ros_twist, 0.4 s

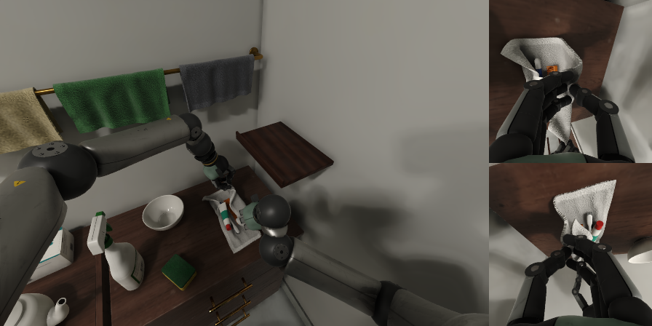R 509 -89 122, 51 10 -85, -24 97 -3, 1, tips 0 -7 146, 23 -2 145, 0 12 149, -23 -2 145. L 677 -19 122, 14 -33 -94, 33 -88 35, 2, tips 0 7 143, 23 -4 145, 0 -12 147, -23 -4 144. Base. Head -8 42. Camera 139 -12 706, 73 -10 -67, -14 -99 0

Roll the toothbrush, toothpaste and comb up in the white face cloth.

right_twist: {linear: {x: -0.002, y: 0.002, z: 0.000}, angular: {x: 0.02, y: 0.00, z: 0.00}}
right_gripper: {position: 0.000}
right_thumb: {thumb_x: 0.000, thumb_y: 0.000, thumb_z: 0.000}
right_index: {index_x: 0.000, index_y: 0.000, index_z: 0.000}
right_middle: {middle_x: 0.000, middle_y: 0.000, middle_z: 0.000}
right_ring: {ring_x: 0.000, ring_y: 0.000, ring_z: 0.000}
left_twist: {linear: {x: 0.000, y: 0.000, z: 0.001}, angular: {x: 0.00, y: 0.00, z: 0.00}}
left_gripper: {position: 0.000}
left_thumb: {thumb_x: 0.000, thumb_y: 0.000, thumb_z: 0.000}
left_index: {index_x: 0.000, index_y: 0.000, index_z: 0.000}
left_middle: {middle_x: 0.000, middle_y: 0.000, middle_z: 0.000}
left_ring: {ring_x: 0.000, ring_y: 0.000, ring_z: 0.000}
cmd_vel: {linear: {x: 0.000, y: 0.000}, angular: {z: 0.000}}
head: {pan: 0.00, tilt: 0.00}
